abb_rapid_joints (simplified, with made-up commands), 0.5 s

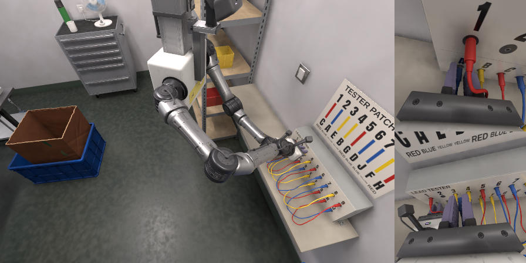R joints 83 36 -104 90 25 -21 -112, 684 -105 226, 73 50 -47, 57 -82 0, 11. L joints 37 -15 -36 51 -50 -74 -97, 661 23 68, 71 52 -48, 59 -81 0, 17. Torso joints 453. Base. Camera 421 -760 1004, -26 58 -77, 92 38 -3
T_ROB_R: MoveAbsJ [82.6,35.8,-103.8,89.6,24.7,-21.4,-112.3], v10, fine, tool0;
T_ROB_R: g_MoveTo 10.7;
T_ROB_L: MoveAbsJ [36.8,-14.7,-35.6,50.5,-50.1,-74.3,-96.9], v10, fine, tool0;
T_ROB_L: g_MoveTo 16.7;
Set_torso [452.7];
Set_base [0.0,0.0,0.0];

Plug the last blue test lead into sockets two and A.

T_ROB_R: g_MoveTo 0.0;
T_ROB_L: MoveAbsJ [35.7,-14.1,-36.3,52.5,-50.3,-74.1,-97.8], v20, fine, tool0;
T_ROB_L: g_MoveTo 0.0;
